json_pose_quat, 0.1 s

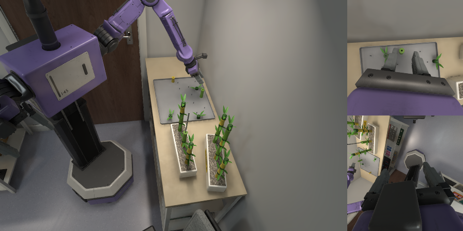R 401 -292 526, 14 26 -95, -17 -94 -28, 94. L 452 591 162, 48 30 -82, 53 -85 0, 40. Base. Camera 856 -340 1014, -33 54 -77, 81 59 6
{"right": {"position": [0.401, -0.292, 0.526], "rotation": [0.139, -0.984, 0.094, -0.058], "gripper": 0.094}, "left": {"position": [0.452, 0.591, 0.162], "rotation": [0.084, -0.918, -0.261, -0.288], "gripper": 0.040}, "base": [0.000, 0.000, 0.000]}

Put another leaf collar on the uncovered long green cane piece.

{"left": {"position": [0.430, 0.622, 0.111], "rotation": [0.125, -0.877, -0.338, -0.318]}}
